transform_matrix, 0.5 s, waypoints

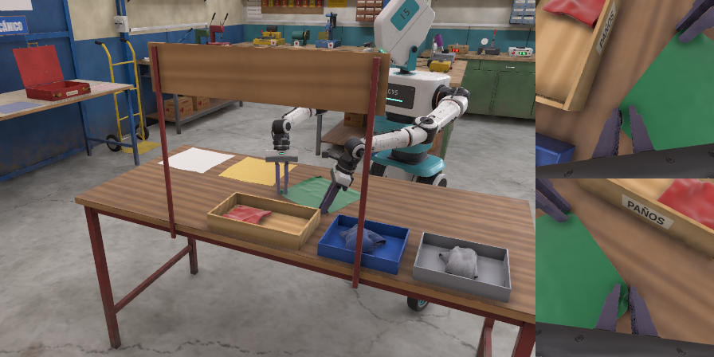R 710 -106 816, 24 29 -93, 71 -70 -3, 18. L 704 106 817, 26 -28 -92, -69 -72 3, 17. Base. Camera 1784 999 1523, -62 -68 -39, -74 67 0
right matrix: 0.656 0.715 0.244 0.710 0.655 -0.699 0.288 -0.106 0.376 -0.029 -0.926 0.816; gripper: 0.018
left matrix: 0.673 -0.694 0.255 0.704 -0.635 -0.719 -0.284 0.106 0.381 0.029 -0.924 0.817; gripper: 0.017
base: 0.000 0.000 0.000

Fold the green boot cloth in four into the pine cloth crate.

right matrix: 0.658 0.714 0.241 0.703 0.655 -0.700 0.285 -0.100 0.372 -0.030 -0.928 0.812; gripper: 0.006
left matrix: 0.673 -0.697 0.249 0.698 -0.637 -0.716 -0.285 0.099 0.377 0.033 -0.926 0.812; gripper: 0.008
base: 0.000 0.000 0.001
